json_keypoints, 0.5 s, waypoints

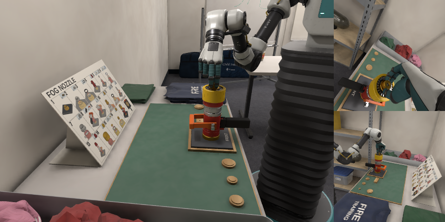R 534 -269 246, 0 0 -100, 94 35 0, 20, tips 15 29 124, 24 64 125, 7 64 125, -10 40 66, -21 39 59. Base. Camera 1241 59 490, -72 -55 -42, -60 80 -2
{"arm": {"points": [533.3, -268.7, 366.3, 515.1, -276.1, 246.2, 552.7, -261.9, 246.4], "thumb": [14.8, 28.9, 124.2], "index": [24.2, 64.1, 125.5], "middle": [6.5, 64.3, 125.1], "ring": [-10.1, 40.5, 66.3], "little": [-21.4, 39.1, 59.4]}, "base": [0.0, 0.0, 0.000]}

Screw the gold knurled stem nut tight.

{"arm": {"points": [533.9, -269.1, 366.0, 523.4, -267.5, 246.1, 544.3, -270.2, 246.0], "thumb": [17.7, 52.8, 115.3], "index": [21.7, 51.5, 121.1], "middle": [5.6, 51.0, 119.9], "ring": [-10.1, 40.5, 62.5], "little": [-20.4, 39.1, 56.4]}, "base": [0.1, 0.0, 0.000]}
